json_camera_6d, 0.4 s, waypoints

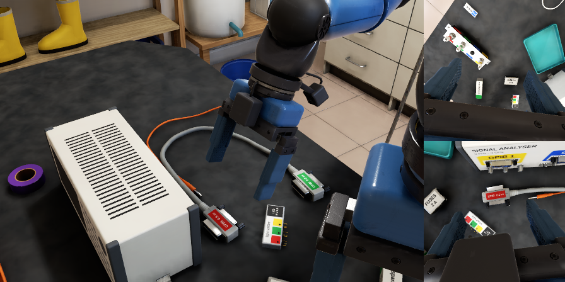R 39 43 622, -31 89 34, -63 -46 63, 94. L 125 121 286, -1 80 60, -91 -25 32, 94. Camera 513, -2 -80 -61
{"right": {"position": [0.039, 0.043, 0.622], "rotation": [-0.713, 0.021, -0.701, -0.628, -0.463, 0.625], "gripper": 0.094}, "left": {"position": [0.125, 0.121, 0.286], "rotation": [-0.408, 0.543, -0.734, -0.913, -0.247, 0.324], "gripper": 0.094}}

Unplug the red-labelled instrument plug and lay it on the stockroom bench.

{"right": {"position": [0.042, 0.010, 0.602], "rotation": [-0.715, 0.023, -0.698, -0.627, -0.462, 0.627], "gripper": 0.094}, "left": {"position": [0.124, 0.121, 0.286], "rotation": [-0.408, 0.542, -0.735, -0.913, -0.247, 0.324], "gripper": 0.094}}
